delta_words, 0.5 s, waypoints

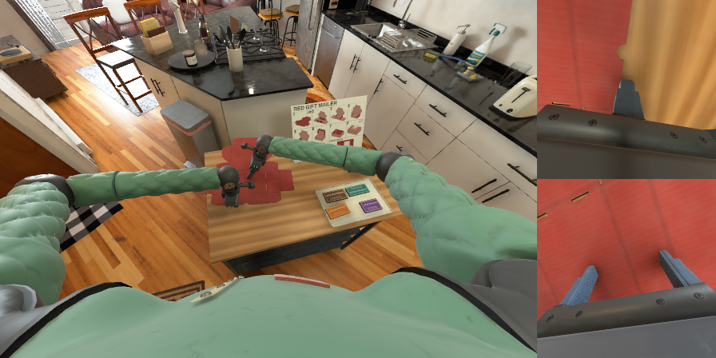R -97 760 601, -40 91 4, 10 0 99, 97. L -151 756 387, 0 100 -4, -3 -4 -100, 0. Base. Head -3 54. Camera 778, 0 82 58, 100 0 0

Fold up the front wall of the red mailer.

R left 3 down 11 away 5 cw 4 open 1 L right 0 B500500500 E501499
